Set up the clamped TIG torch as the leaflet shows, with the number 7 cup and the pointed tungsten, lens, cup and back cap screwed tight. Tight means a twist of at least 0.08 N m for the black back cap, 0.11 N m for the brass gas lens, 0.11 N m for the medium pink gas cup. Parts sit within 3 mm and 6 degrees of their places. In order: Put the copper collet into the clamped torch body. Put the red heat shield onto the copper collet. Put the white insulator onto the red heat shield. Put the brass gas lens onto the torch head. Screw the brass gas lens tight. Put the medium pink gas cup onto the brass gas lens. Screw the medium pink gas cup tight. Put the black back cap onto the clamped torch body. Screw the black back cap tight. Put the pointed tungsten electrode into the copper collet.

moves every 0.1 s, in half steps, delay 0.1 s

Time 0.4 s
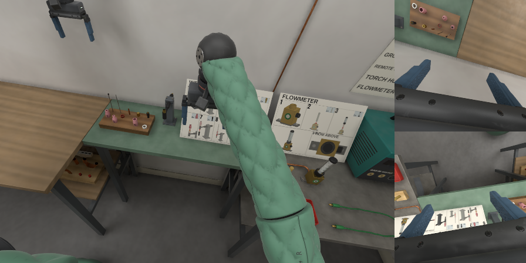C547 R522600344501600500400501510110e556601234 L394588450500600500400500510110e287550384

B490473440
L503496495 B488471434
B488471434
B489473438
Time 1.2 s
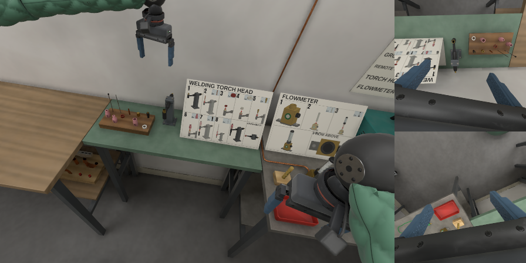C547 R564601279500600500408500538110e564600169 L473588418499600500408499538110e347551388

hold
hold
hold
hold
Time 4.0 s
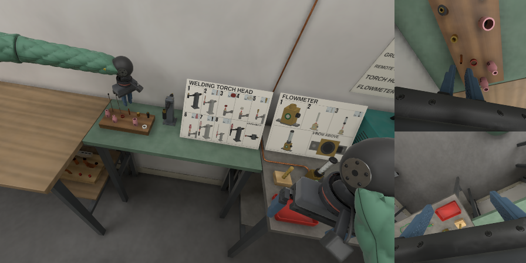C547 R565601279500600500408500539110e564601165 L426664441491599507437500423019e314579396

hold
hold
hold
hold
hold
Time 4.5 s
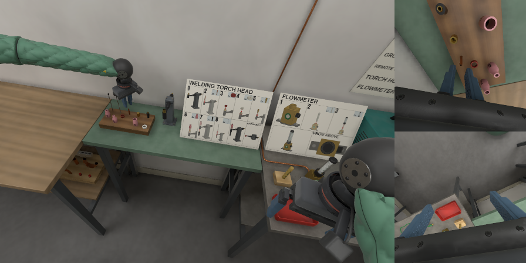C547 R565601279500600500408500539110e564601165 L426665441492599507437500423019e314579396

L497496498
hold
L497494498
hold
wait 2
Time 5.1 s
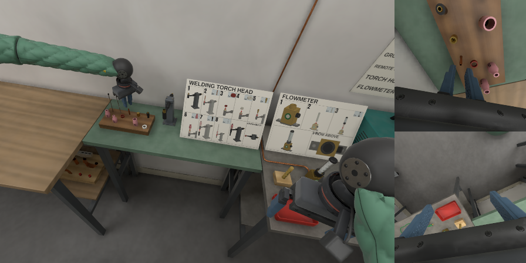C547 R565601279500600500408500539110e564601165 L426664441492599507437500423019e314579396

L497506498
L497514498
L496526500
L496532500
L496530500
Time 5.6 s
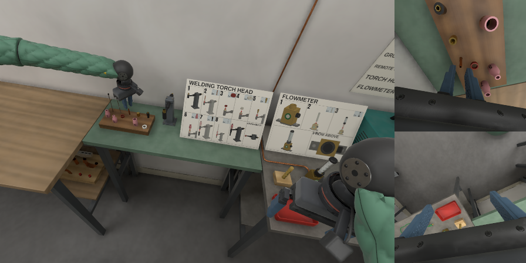C547 R565600279500600500408500539110e564601165 L426668441492599507437500423019e314581396

L497520498
hold
hold
hold
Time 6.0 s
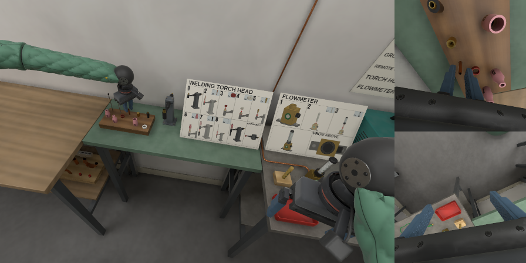C547 R565601279500600500408500539110e564601165 L426673441492599507437500423019e314583397

L496498500500500500494
L497498501
L498498499500500500495
L498498499500500500496
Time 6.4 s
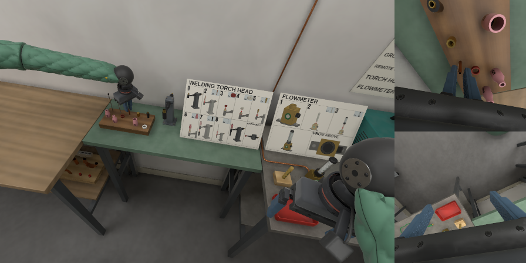C547 R565600279500600500408500539110e564601165 L426673441491599507437500423013e314583397

L497496498500500500497
L497496498500500500497
hold
hold
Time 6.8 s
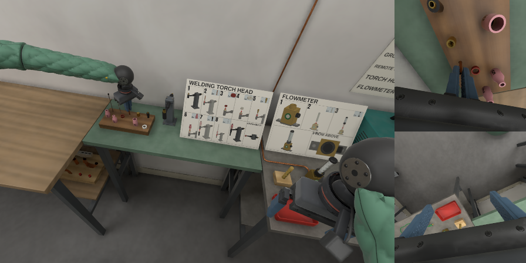C547 R565601279500600500408500539110e564601165 L426673441491599507437500423006e314583397

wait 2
L498488499
L498474499
L498444499e508478498
L497416498e505464496
L497392498e506456494
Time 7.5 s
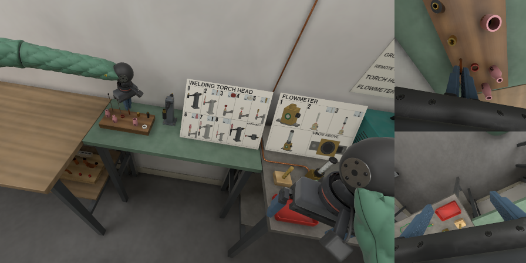C547 R565601279500600500408500539110e564601165 L426667441491599507437500423006e314580396

L498380499e507454492
L505376496e514452492
L515388490e523456493
L540414475e549466496
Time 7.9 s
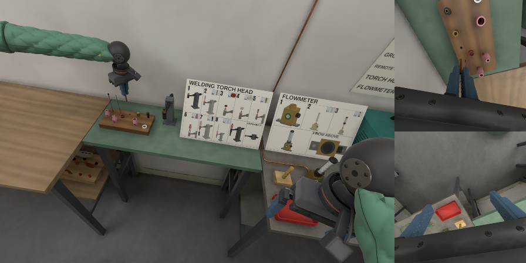C547 R565600279500600500408500539110e564601165 L427641440492599507437500423006e313566394

L567444461e568480498
L592468447500500500500e591488500
L603478443e600494499
L608482438e610494495
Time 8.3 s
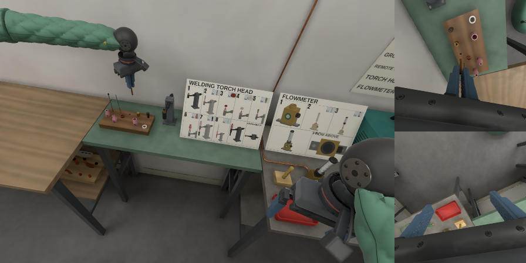C547 R565601279500600500408500539110e564601165 L443630432491599507437500423006e328562393

L604482438
L601482439
L600484441
L580496452
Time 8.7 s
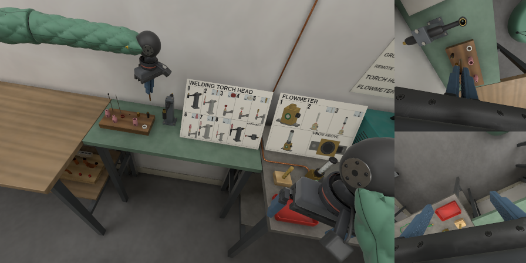C547 R565601279500600500408500539110e564601166 L466627419491599507437499423006e348560391

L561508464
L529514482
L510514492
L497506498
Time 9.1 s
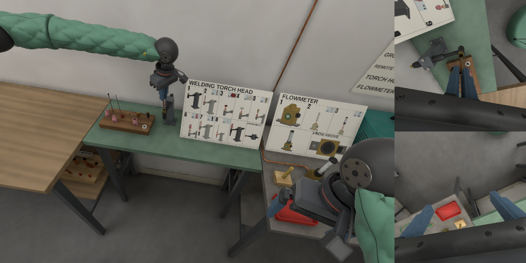C547 R565601279500600500408500539110e564600166 L477629413491599507437500422006e356562390

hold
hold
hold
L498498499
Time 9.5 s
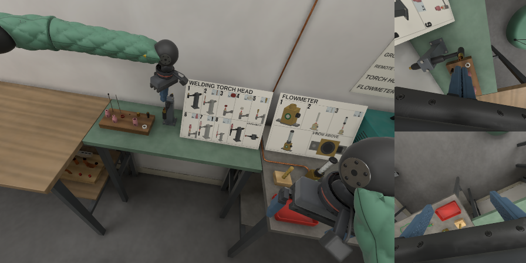C547 R565600279500600500408500539110e564600165 L477630413492599507437500423000e356562390

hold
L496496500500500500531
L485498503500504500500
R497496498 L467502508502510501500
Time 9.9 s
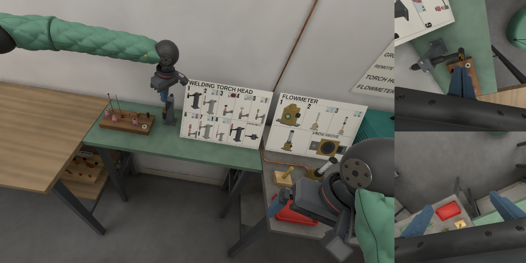C547 R565601279500600500408500539110e564600165 L477630413491599507437500423000e356562390

L436510518503520502500
L406514530505532503500
L386518540504538505500
L380520543506542506500e410510512
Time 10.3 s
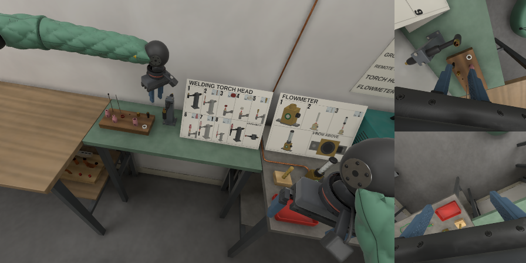C547 R565601279500600500408500539110e564600166 L466632417491599510426500432032e344563392

L382522539507542504500e407510508
L384522539507540504500e400514504
L382524539507540504500e400520501
L384524539507540504500e400522497
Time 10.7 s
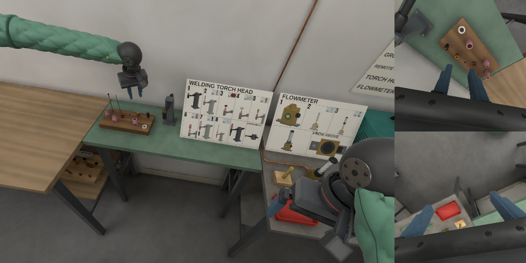C547 R565600279500600500408500539110e564601165 L441637425492598518409500458032e321564394

L404532534506534501500e417524495
L425550525504526500500
L454572515502516501500
L481590505
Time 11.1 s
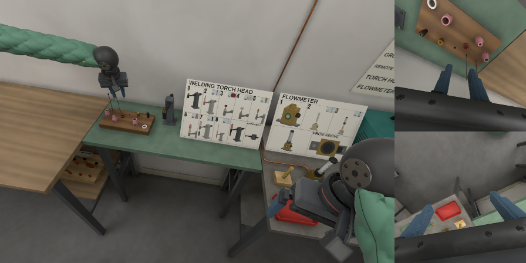C547 R564600279500600500408500539110e564601165 L420645433496597524402501482032e300568392

L497598501
L498596499e525548512
L497574498
L497548498
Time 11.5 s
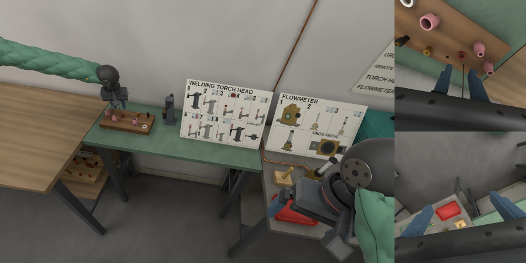C547 R565601279500600500408500539110e564601165 L418666434496597523401500485032e300578394

L497524498
L497506498
hold
L498498499
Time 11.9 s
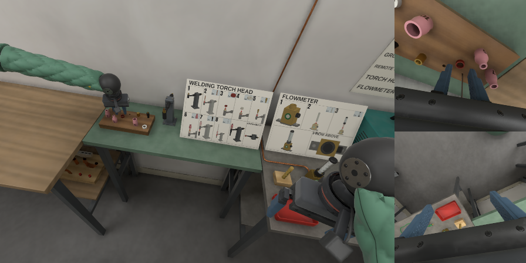C547 R565600279500600500408500539110e564601165 L418673433496597524401500485032e301581395

hold
L497502501
L497508501
L496518502
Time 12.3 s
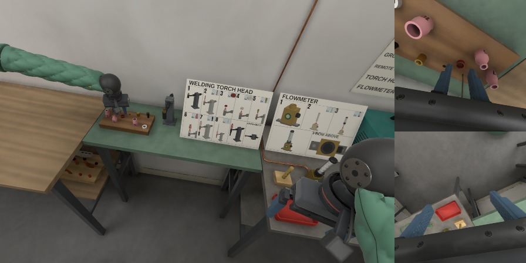C547 R565601279500600500408500539110e564601165 L418673434496597524401500485032e301581395

L497526505
L497526505
L498518503
L499508502
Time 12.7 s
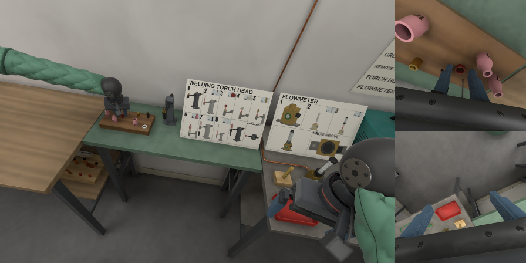C547 R565601279500600500408500539110e564601165 L418678435496597524401500485032e302584395

hold
hold
L497498498500500500494
hold
hold
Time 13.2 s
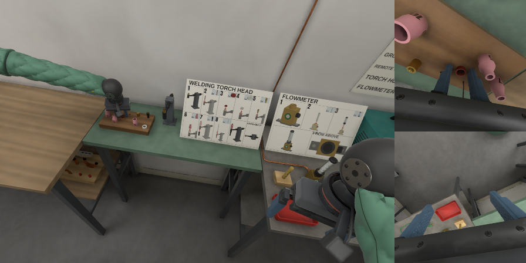C547 R565601279500600500408500539110e564601165 L418680435496597524401500485032e303585395

L498498499501500498494
hold
L497496498500500500494
hold
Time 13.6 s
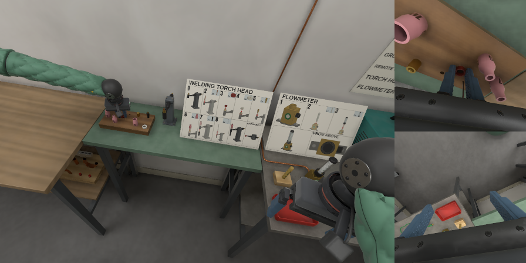C547 R565601279500600500408500539110e564601165 L418680435497597524401501485019e302585395

hold
hold
L498498499500500500494
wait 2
L497480498
L497456498
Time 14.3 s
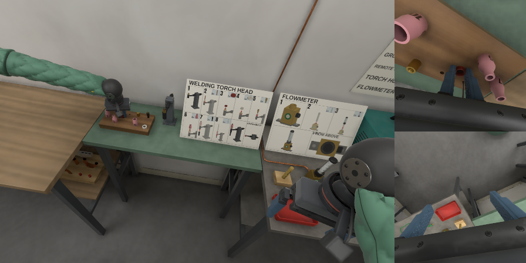C547 R565601279500600500408500539110e564601165 L418680435496597524401500485019e302585395

L497422501e502464497
L497394501e503454495
L498376499e498448492
L499378497e502450492
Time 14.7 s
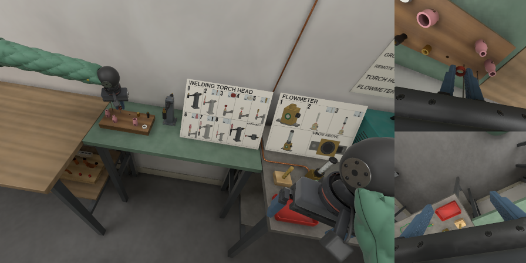C547 R565601279500600500408500539110e564601165 L418662435497597524401500485019e300578394

L516388493e519454495
L537412485e539466500
L568442471e573476506
L594466463e594484509
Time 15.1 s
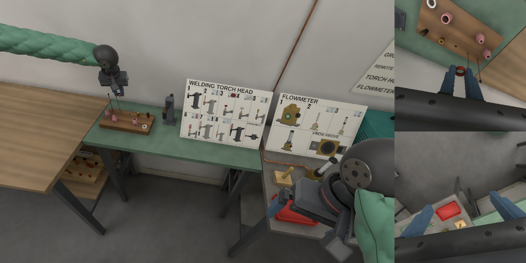C547 R565600279500600500408500539110e564601165 L426640432497597524401500485019e305566393

L610478456e612494510
L613482455e617496506
L611484454e620496501
L611482454
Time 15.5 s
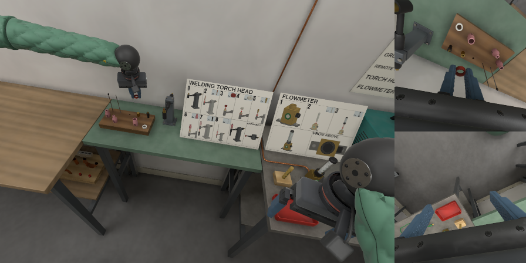C547 R565601279500600500408500539110e564601165 L447637424496597524401500485019e322564394

L612482452
L604488457
L586498465
L562508474
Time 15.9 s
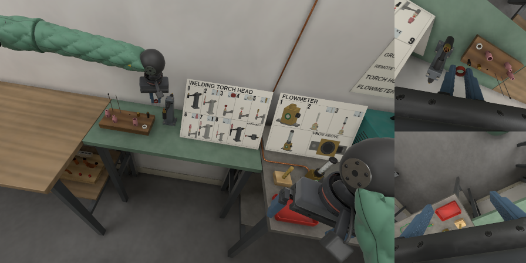C547 R565601279500600500408500539110e564601165 L471635415496597524401500485019e345563392

L531512486
L509512493
L498506499
hold
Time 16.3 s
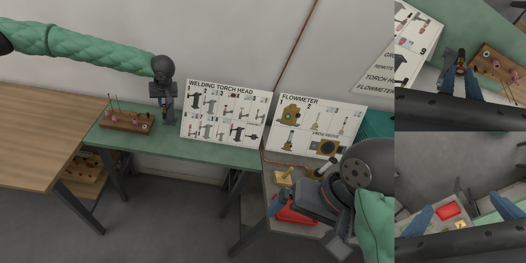C547 R565600279500600500408500539110e564600165 L477638413496597524401500485019e353565391

hold
hold
L498500499
L497504498
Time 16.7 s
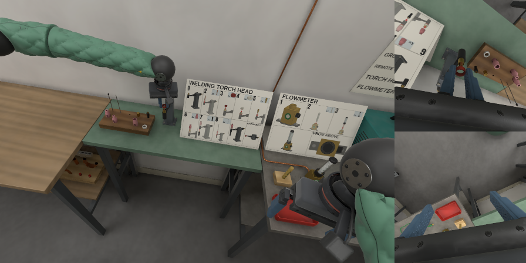C547 R565601279500600500408500539110e564600165 L478638413496597524401500485019e354565391

L497512498
L496516500
L496520500e519516500
L498520499e517514498
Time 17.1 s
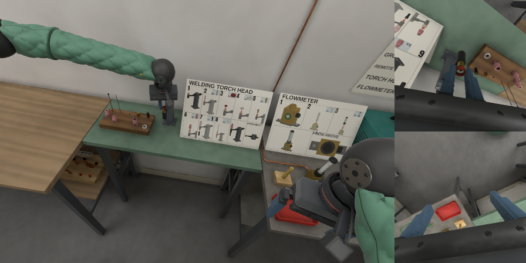C547 R565601279500600500408500539110e564600165 L478641413496597524401500485019e354566392

L499518497
L497516498
L497510498
L497504498500500500515
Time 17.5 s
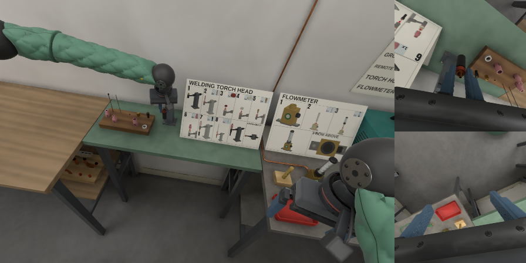C547 R565601279500600500408500539110e564601165 L478646413496597524401500485019e354568392

hold
L498498499
hold
hold
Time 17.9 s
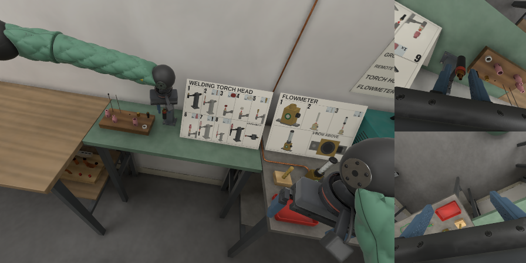C547 R565601279500600500408500539110e564601165 L478646413496597524401500485034e355568392

hold
hold
hold
L494496499
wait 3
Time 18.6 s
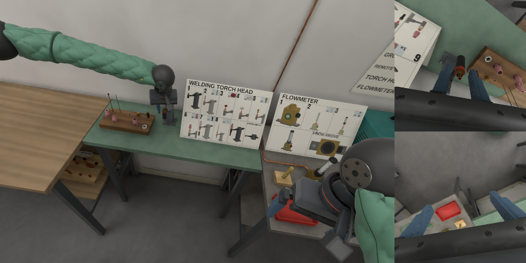C547 R565601279500600500408500539110e564601165 L477646413496597524401500485034e354568392

L498484499
L497470498
L486454501498500499500
L470450503494498499500
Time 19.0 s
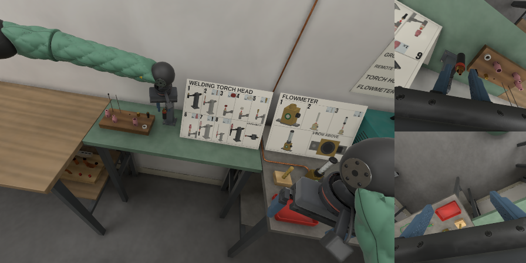C547 R565601279500600500408500539110e564601165 L477641413496597523401500485034e353566392

L443466510486494496500
L417496514480490495500
L401518518475488495500
L404532518475490495500e424542515
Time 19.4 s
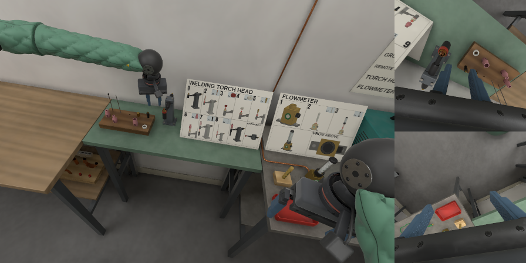C547 R565600279500600500408500539110e564600166 L464638415498599513402501480034e342567394

L423550513481492496500
L450564506488494497500
L477580500
L493586500
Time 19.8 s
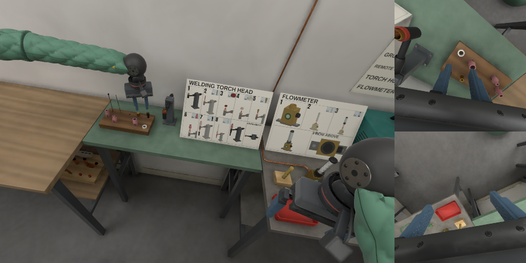C547 R565600279500600500408500539110e564601165 L450650417501600500403501474034e326575396

L498588499
L497582498e523544504
L496562500500500500500
L497536498
